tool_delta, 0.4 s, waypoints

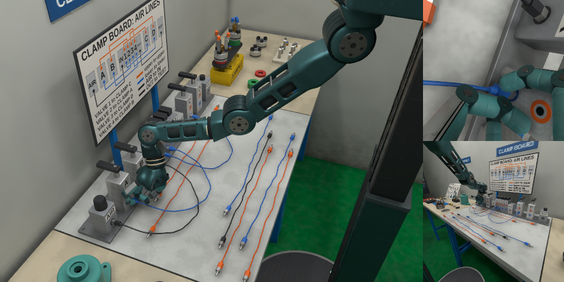R -234 936 817, -51 84 -21, -80 -37 47, 23, tips 0 28 103, 14 8 134, -13 8 134. Base. Camera 973, 0 64 77, 100 0 0

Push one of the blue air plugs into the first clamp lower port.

R500498494500500500486t500500501i499499499m501499499 B500500500
